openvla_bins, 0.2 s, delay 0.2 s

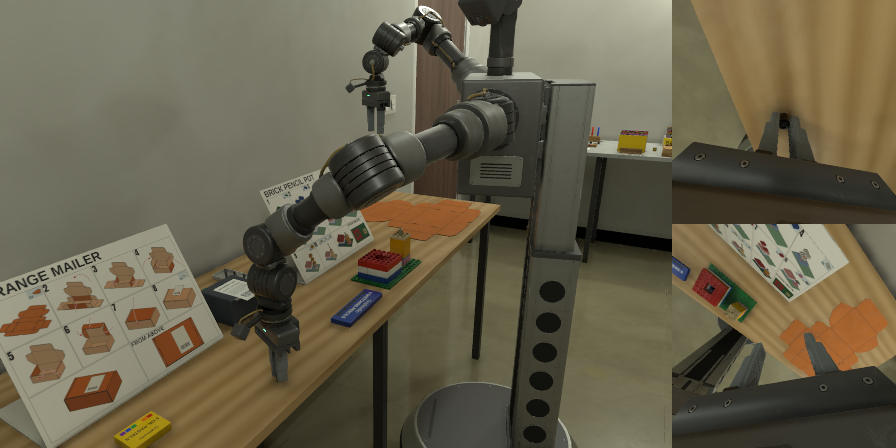R 130 -311 1635, 3 95 32, -39 -29 87, 55. L -116 304 1025, 3 95 32, -55 -25 80, 14. Base. Camera 633, -3 -95 -32

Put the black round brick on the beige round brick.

128 128 128 128 128 128 128 131 104 127 128 128 128 0 128 128 128
